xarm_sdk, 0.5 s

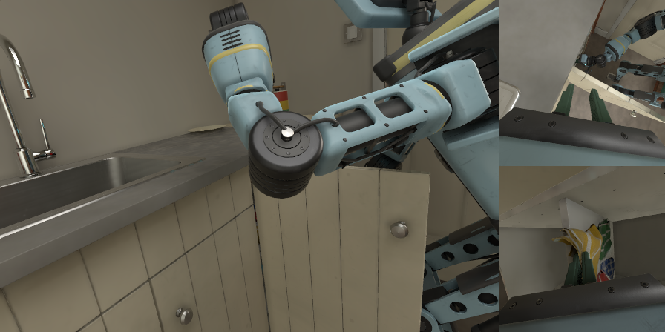R 572 62 549, 88 20 -44, 43 9 90, 4. L 474 253 1011, 8 -46 -88, -98 -17 0, 30. Base. Camera 144 819 1064, 53 -80 -26, -85 -52 -12
right.set_servo_cartesian([572.0, 62.4, 549.4, 116.0, -0.3, 102.5])
right.set_gripper_position(30)
left.set_servo_cartesian([473.6, 252.7, 1011.0, 179.9, -28.0, -80.0])
left.set_gripper_position(233)
base.move(0.0, 0.0, 0.0)

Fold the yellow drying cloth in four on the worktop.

right.set_servo_cartesian([571.2, 61.9, 543.3, 118.4, -0.1, 102.5])
right.set_gripper_position(27)
base.move(-0.1, 0.0, 0.0)
